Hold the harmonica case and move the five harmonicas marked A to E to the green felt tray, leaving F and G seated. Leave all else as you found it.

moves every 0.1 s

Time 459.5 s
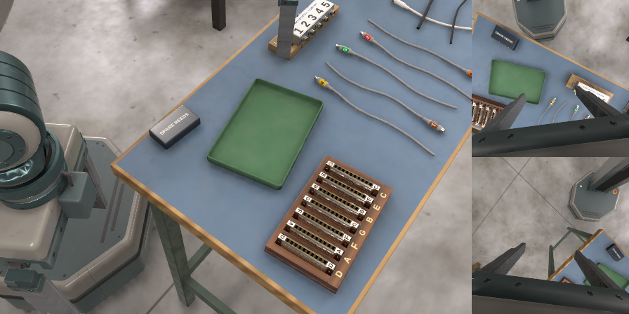C556 R454638305500600500507500600128e374557278 L520655423500600500507500600128e482597499

R499499501 L499499501
hold
R498499500
R497499498
R496499496500500499500
R495499494501500499500
R494500492501500498500
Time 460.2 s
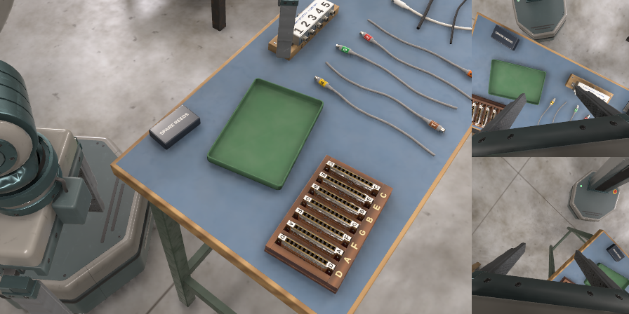C556 R453638303500600501507499600128e372559277 L520655423500600500507500600128e482597499

R493500489502500498500
R492501488
R491502487502500498500
R490504486502500498500
R490506486503500498500
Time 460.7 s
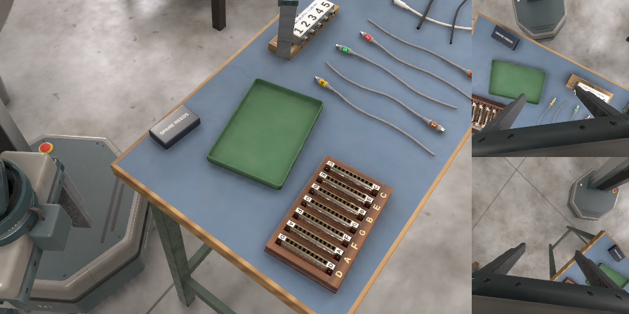C556 R450639297503600504507496600128e366566274 L520655423500600500507500600128e482597499

R491507486504499498500
R491509487504498498500
R492511489504497498500e489532489
R493513491504496498500e491536488
R495515493504495497500e493540488
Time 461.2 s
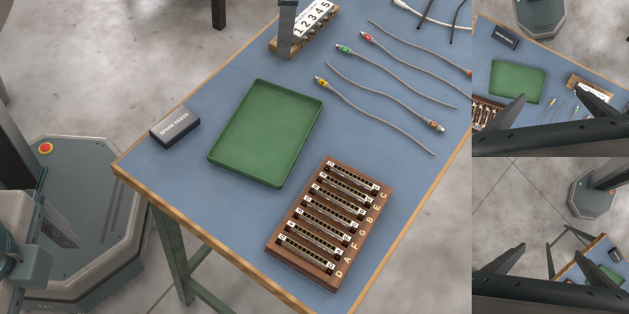C556 R447644292506599511503489599128e360578269 L520655423500600500507500600128e482598499

R498516496504494497500e497540489
R501517499505493497500e502541490
R503518502505492498500e507545490
R506518505505491498500e512545491
R510517509504490498500e518546492
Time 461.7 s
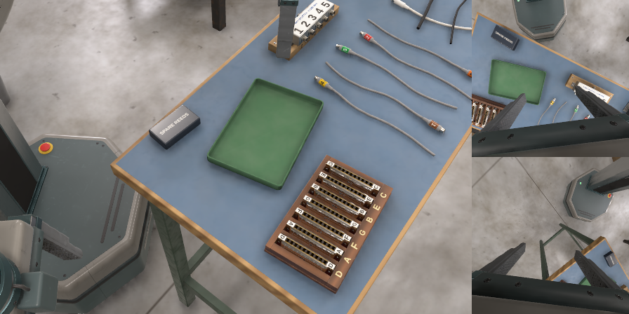C556 R449651292509598519492482598128e359594265 L520655423500600500507500600128e482598499

R513516511503489498500e523544493
R516515514503488497500e526543494
R518513517502487497500e529541496
R521511519501486497500e533538498 Le500501496
R523508521500485497500e537534499
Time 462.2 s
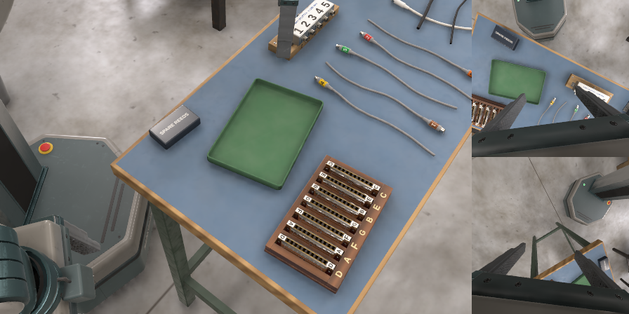C556 R456657298508597524475479595128e368609263 L520655423500600500507500600128e482597499

R525505522500484497500e540528501
R526502524499484497500e542523503
R526499524498484497500e541517504
R526496524497484497500e543513506
R525494523496485497500e542508507
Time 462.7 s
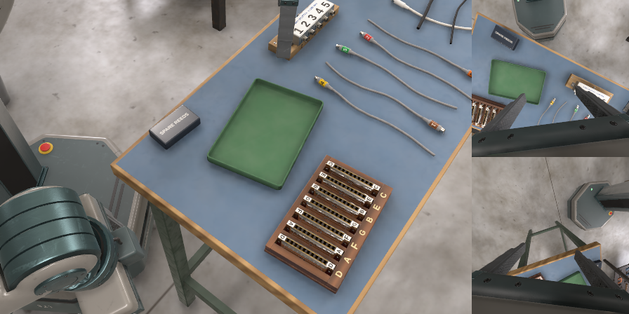C556 R466658307507597524454482587128e383618265 L520655423500600500507500600128e482598499

R524492522496486497500e541505508
R523490521495486497500e538500508
R521489520495487497500e537498509
R519488519495488498500e534497509
R518488517495489498500e532494509
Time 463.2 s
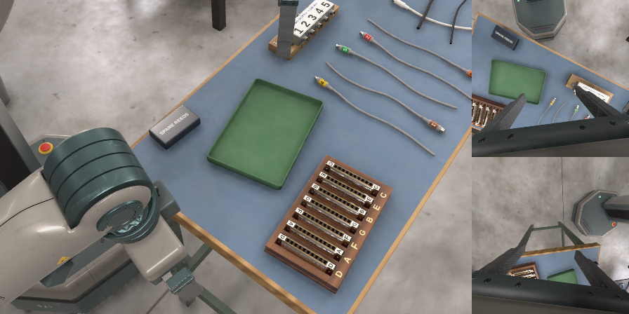C556 R476655315506598518438489577128e398618268 L520655423500600500507500600128e482597499

R516488515495490498500e529494509
R514488513495491498500e525492508
R512488512495492498500e521493507
R510489510495493498500e519494507
R508491509496494498500e516495506
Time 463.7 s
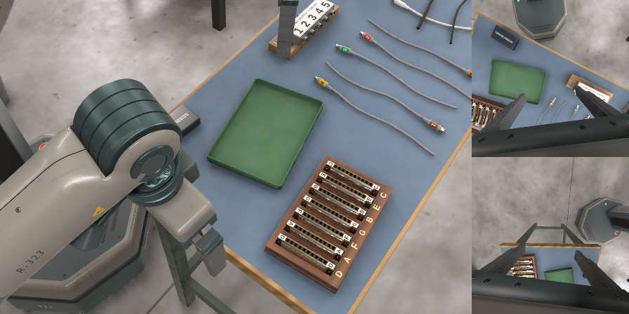C556 R481650319506599512429496570128e408615271 L520655423500600500507500600128e482597499

R506492507497496499500e513496505
R503495505e508497503
R501496503499499500500
hold
hold
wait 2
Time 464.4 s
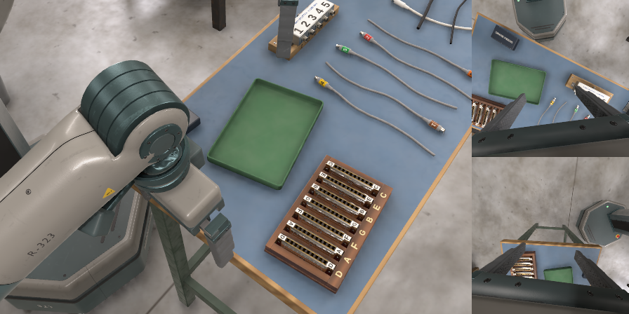C556 R483649320507599511427498568128e411613272 L520655423500600500507500600128e482597499

hold
R499498502
R498498503
hold
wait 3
R505499504500499499490 L501501497495494501490
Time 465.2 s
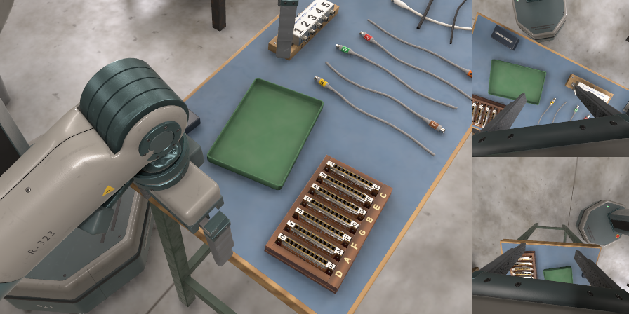C556 R482649321507599511427498568128e411613272 L520655423500600500507500600127e482597499

R511500507 L503503492490488502480
R518502511500498499500 L506506488486483503500
R523503514 L509507485485481503491
R528504516500498499500 L510509483485481504500
R531505518500498499500 L511509479484481505490
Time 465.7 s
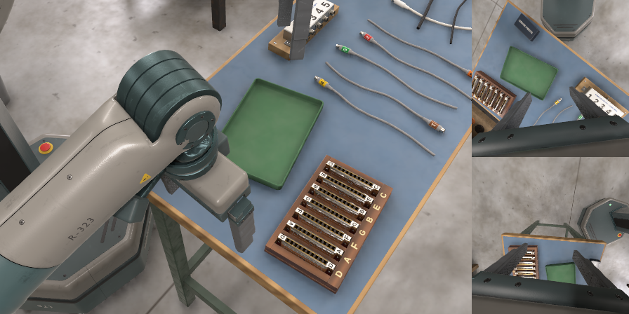C556 R491650325507599511425498566118e417614275 L524658418498598482483518597089e483603503

R534506519500497499500 L512510478484481506500
R535506520 L514511476484481507490
R535506520499498499500 L514512476485481508500
R535506520499498499500 L514512475485482509490
R535506520499498499500 L513511475485482509500
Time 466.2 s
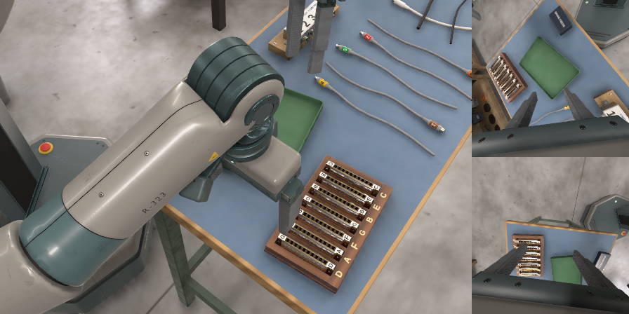C556 R505653333507599511423498564118e430616284 L529663408495592461456533584069e483613503

R535507520500498499500 L513511474485483510490e499523493
R535508521500498499500 L513511474485483510500
R535508520500498499500 L513511474485483511490
R535508520 L513510474485483512500
R535509520499498499500e528500528 L512510474485484513490
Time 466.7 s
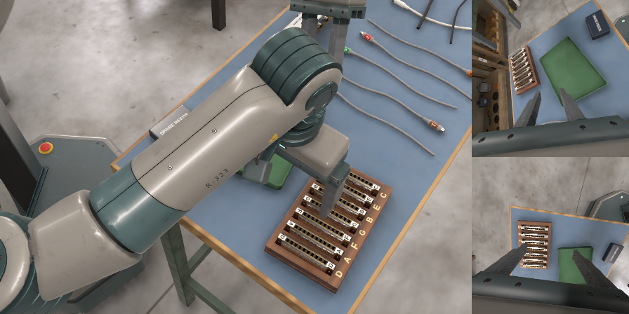C556 R520657341507599512421498561118e442617294 L535668397493581441433540563039e483622500

R534510520499498498500e526499527 L511510474485485514500
R534511520499498498500 L510510473485485514490
R534511520500498498500 L510510473486486515500
R534512520500498499500 L509509472486486515490
R533514520500498499500 L508509472486487516500
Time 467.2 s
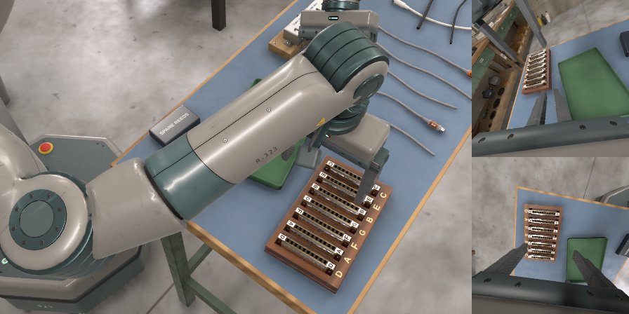C556 R534662348507599512419499559118e453617305 L540672385491566425415534540019e482632493

R532516519499498499500 L507509474486487516491
R529518518499498499500 L505506475486488517500
R526519516499498499500 L503505477486489517490
R521520514500498499500 L501503479486490518500
R517519511500498499500 L500502482486490518500
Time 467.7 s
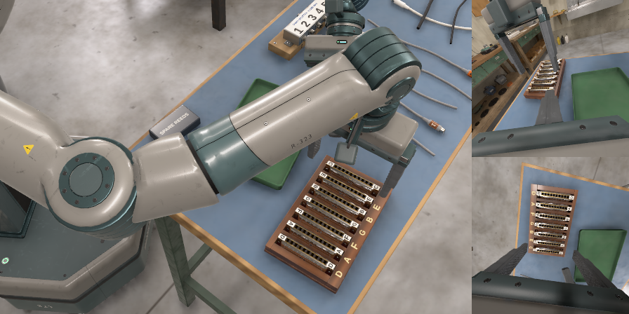C556 R545670355507599512418499557118e461619317 L542675375490548413404518521000e479642484

R511517509500498499500 L499500485486491519500
R506514506 L498499488487492518500
R502510504500498499500 L498499493490495513500
R500505502500499499500
L498499499498499503500
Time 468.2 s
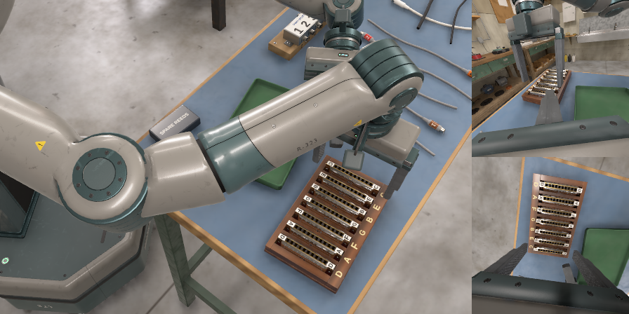C556 R547675357508599512416500555118e462621320 L542675371489533406401501512000e476649480

R499499501
hold
L498498502
hold
hold
hold
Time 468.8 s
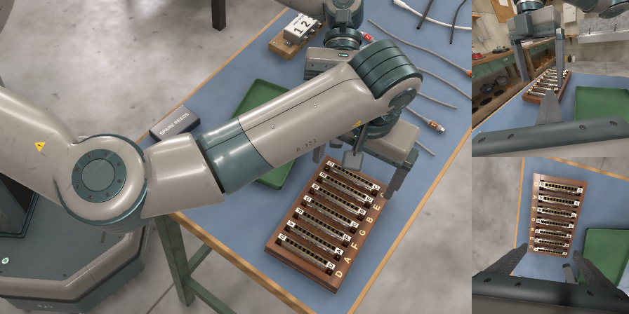C556 R547675357508599512416500555118e462622320 L542675371489533406401500511000e476649480

hold
hold
L497498502
L496497502
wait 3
L498500501
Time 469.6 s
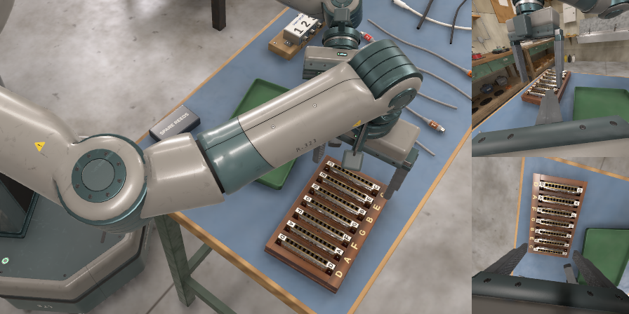C556 R547675357508599512416500555118e462622320 L542675372489533406401500511000e476649481

L498505499499500500500
L497511496
L497514495
L497514496
L498510499
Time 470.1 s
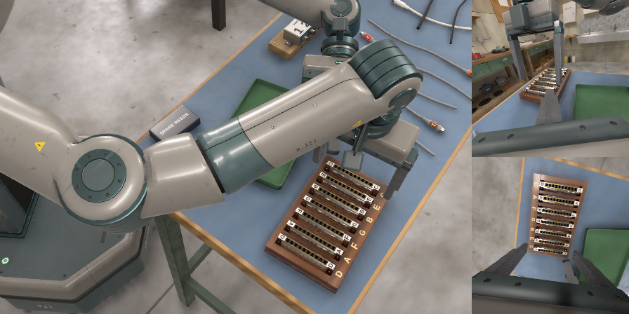C556 R547675357508599512416500555118e462622320 L541679370489532406401500511000e475651478

L498507500
L498503501
hold
hold
R499499501
L498501501
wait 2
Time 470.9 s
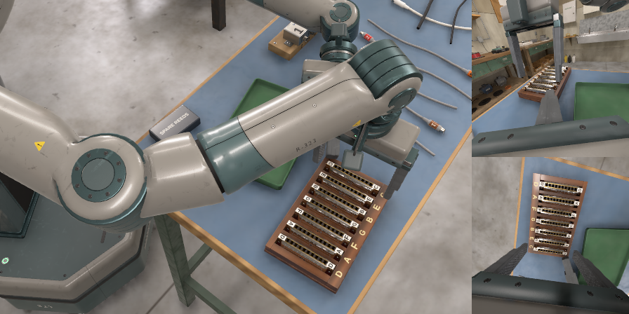C556 R547675357508599512416500555118e462622320 L541681370489532406401500511000e475651477

R499506503499500500500 L498502502
R500514504
R501519505
R501518505 L499503502
R501514504
